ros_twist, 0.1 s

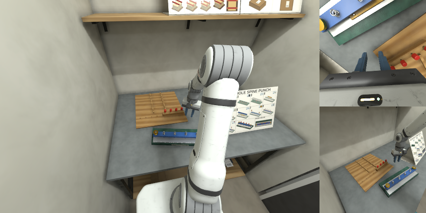R 520 -161 114, -1 0 -100, 56 83 -1, 29. Base. Camera 6 136 692, 73 -13 -67, -17 -98 0

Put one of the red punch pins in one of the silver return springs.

twist: {linear: {x: 0.248, y: 0.014, z: -0.009}, angular: {x: 0.03, y: -0.02, z: 0.11}}
gripper: {position: 0.029}
cmd_vel: {linear: {x: 0.000, y: 0.000}, angular: {z: 0.00}}
